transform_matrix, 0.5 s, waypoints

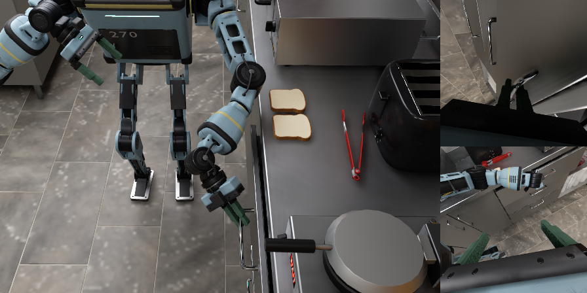R 407 -41 1056, 19 72 -66, 96 -29 -4, 110. L 746 344 783, 56 58 -59, -1 72 70, 12. Camera 1447 268 1824, -69 1 -72, 0 100 1
right matrix: 0.222 0.957 0.186 0.407 0.627 -0.287 0.724 -0.041 0.746 -0.044 -0.664 1.056; gripper: 0.110
left matrix: -0.826 -0.008 0.564 0.746 0.388 0.717 0.579 0.344 -0.409 0.697 -0.589 0.783; gripper: 0.012

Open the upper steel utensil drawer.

right matrix: 0.222 0.957 0.187 0.406 0.627 -0.287 0.724 -0.041 0.747 -0.044 -0.664 1.056
left matrix: -0.823 -0.017 0.567 0.748 0.258 0.880 0.400 0.143 -0.506 0.475 -0.720 0.782; gripper: 0.000
